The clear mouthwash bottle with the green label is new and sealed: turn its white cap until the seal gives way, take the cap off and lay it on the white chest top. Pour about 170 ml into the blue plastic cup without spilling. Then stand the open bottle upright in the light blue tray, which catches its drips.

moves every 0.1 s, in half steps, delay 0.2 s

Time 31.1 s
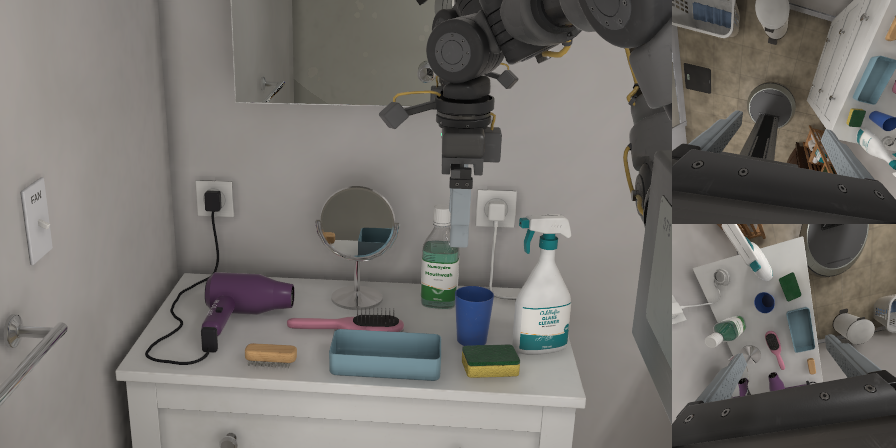C521 R550605616500600500489500401110e613527608 L537594503500600500511500599110e565514439

hold
R500496500 L500496500
R500486500e500486500 L500486500e500486500
R500472500e500472500 L500472500e498472499
R501460498e500460500 L501460498e498460499
R501450498e500454497 L501452498e503456500
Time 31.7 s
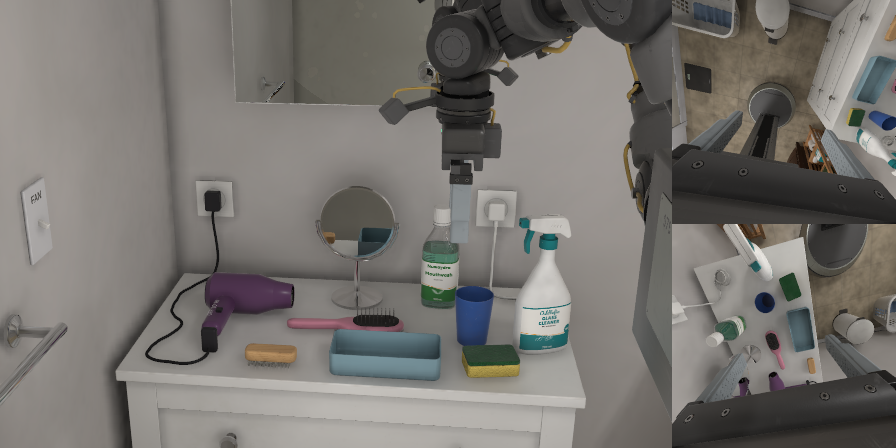C521 R550603616500600500489500401110e613526608 L537592503500600500511500599110e565513439

R501444498e500450494 L501444498e506452500
R500450497e500454497 L498450499e503454500
R500456500e500458500 L498456499e500456500
R500458500e499458502 L500458500e500458500
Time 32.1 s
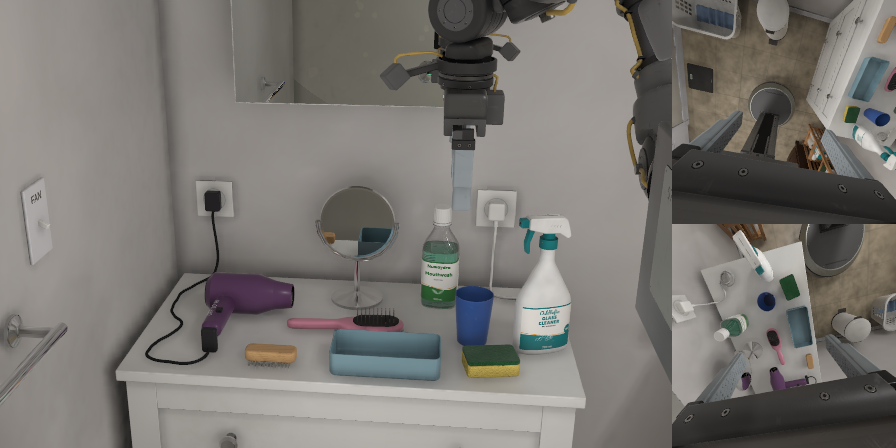C521 R550592616500600500489500401110e613516607 L537581503500600500511500599110e566504439

R500460500e500458500 L500458500e500458500
R500458500e500458500 L500458500e500458500
R500458500e500458500 L501460498e500458500
R501460498e499458502 L501460498e500458500
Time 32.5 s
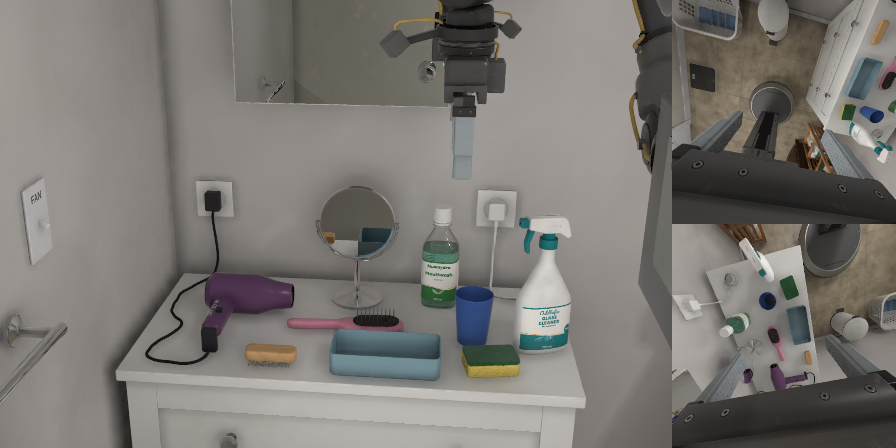C521 R550583616500600500489500401110e613507607 L537572503500600500511500599110e566495439

R501458498e500458500 L501456498e500458500
R500458500e500458500 L500458500e500458500
R500458500e500458500 L500460500e499458502
R500462500e500460503 L500464500e497458500
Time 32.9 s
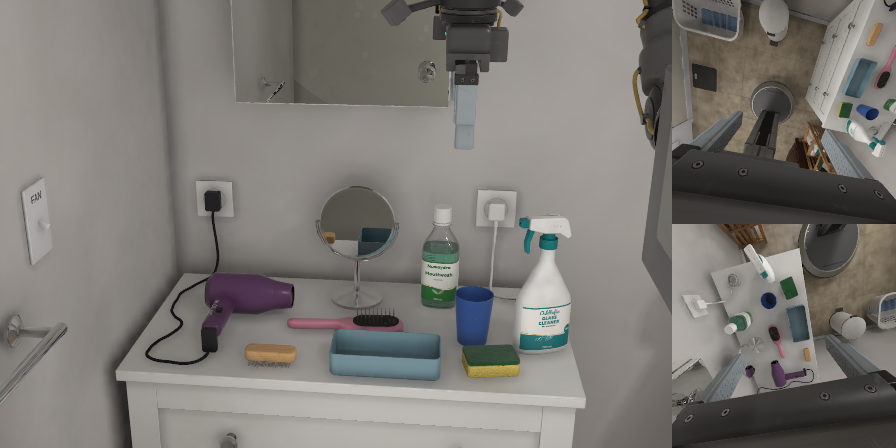C521 R550574616500600500489500401110e613499607 L537563503500600500511500599110e566486439

R498472499e499466507 L500472500e492462501
R498484499e499480507 L500484500e494476500
hold
hold
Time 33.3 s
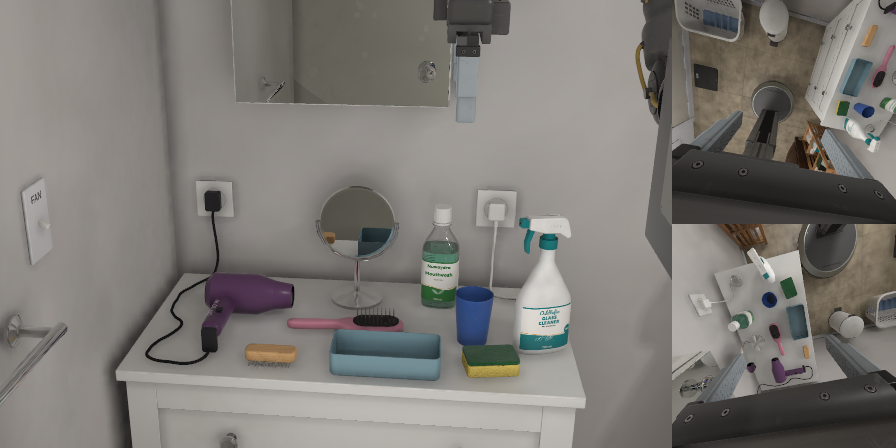C521 R550567616500600500489500401110e613490608 L537557503500600500511500599110e565477439

R500498500
hold
hold
R500500500
R497504503502494501500
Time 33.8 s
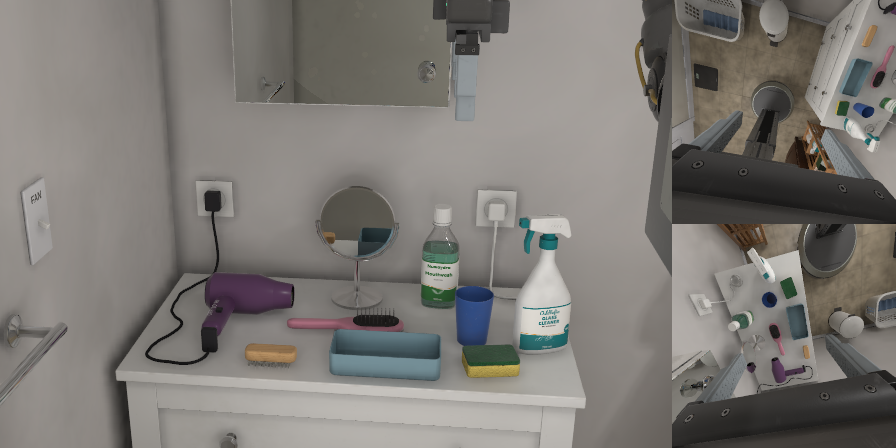C521 R550567616500600500489500401110e613490608 L537557503500600500511500599110e565476439

R492514509502488504500
R488524516503480505500e503520521
R484534521506472508500e502532531
R481542525509462511500e503540537
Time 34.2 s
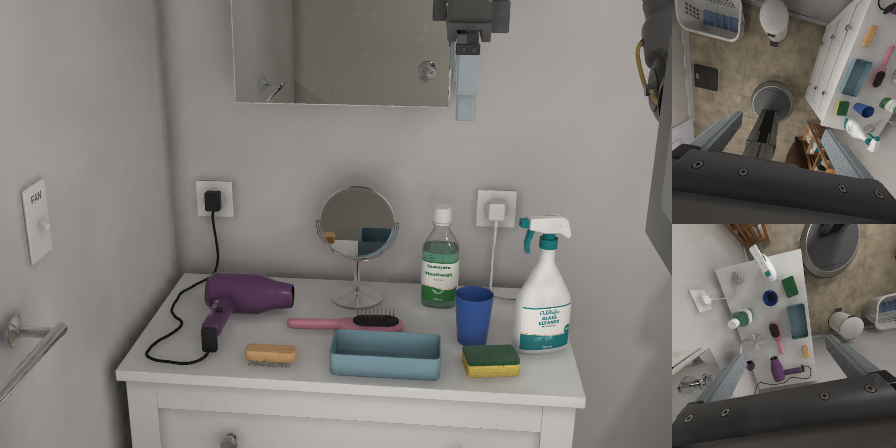C521 R549568617498600500493500400110e613490609 L537557503500600500511500599110e565476439

R474550530512456513500e504546541
R468558531514450515500e505556546
R463562531517444517500e506566551
R460566531520442520500e511576552
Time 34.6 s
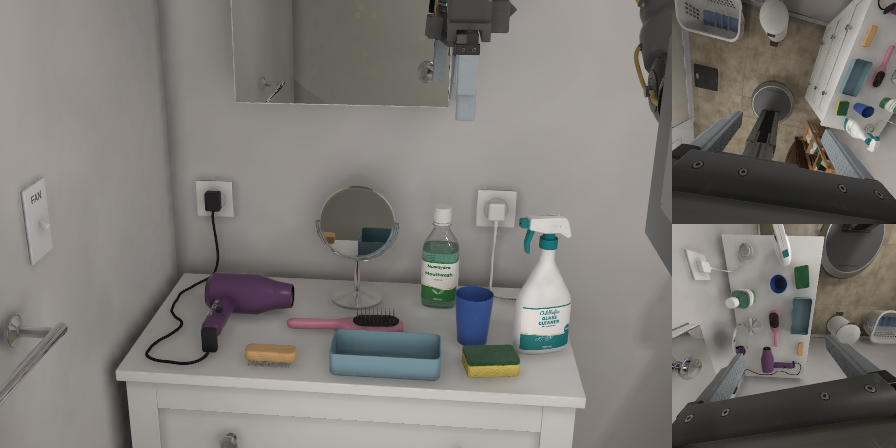C521 R545577622490599505518507402110e613498616 L537557503500600500511500599110e565476439

R457568531526440522500e512588553
R457566529531438522500e513594549
R454566526536438523500e515602547
R456562523541442523500e517608541
